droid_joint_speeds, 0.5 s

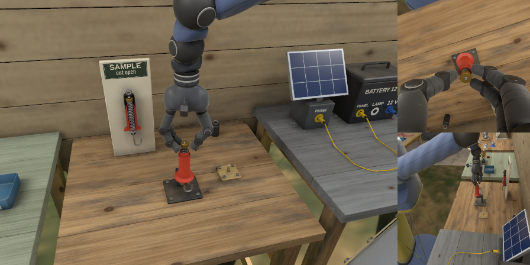R joints 119 15 -111 113 -67 20 129, 642 53 212, 0 0 -100, 53 85 0, 24, tips 0 -23 176, 15 23 179, -15 23 178. Torso joints 630. Base. Camera 60 318 678, 74 -38 -56, -44 -90 3

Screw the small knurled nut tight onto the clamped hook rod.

[0.06, -0.02, -0.09, -0.01, 0.09, 0.03, -1.73, 0.85, 0.000, 0.000, 0.000, 0.000, -0.003, -0.002, 0.000, -0.002, 0.000, 0.000, 0.000, 0.000, 0.000]
